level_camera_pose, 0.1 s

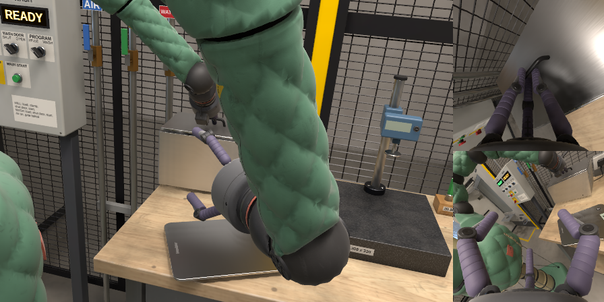R -4 254 567, -43 7 90, 90 6 42, 102. L -18 387 1186, 13 66 74, 79 38 -48, 14. Camera 1497, 3 38 92, 100 -7 0
R499563392457507590590506542102 L496597546513566574579538452014

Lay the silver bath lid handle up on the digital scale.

L496591546513566574580537452000
